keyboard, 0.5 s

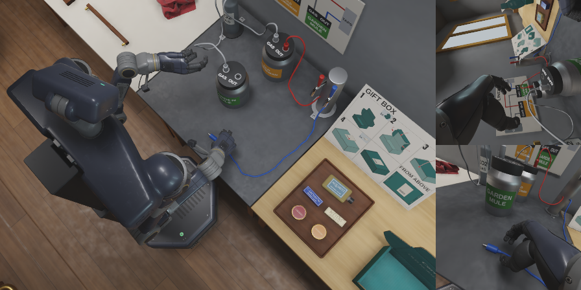R -121 1506 464, -22 93 30, 66 -8 75, 31, tips 15 24 124, 24 69 125, 6 70 125, -10 40 66, -22 39 60. L -176 1215 681, 61 43 67, -78 23 58, 63, tips 15 -8 124, 24 -85 126, 6 -86 125, -10 -40 66, -21 -39 59. Base. Camera 1556, -8 96 28, 100 8 0

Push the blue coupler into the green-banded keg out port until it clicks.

R> a14 f34 w15 x9 thumb 0 4 0 index 0 -4 0 middle 0 -5 0 L> a80 f34 w94 k12 j5 x1
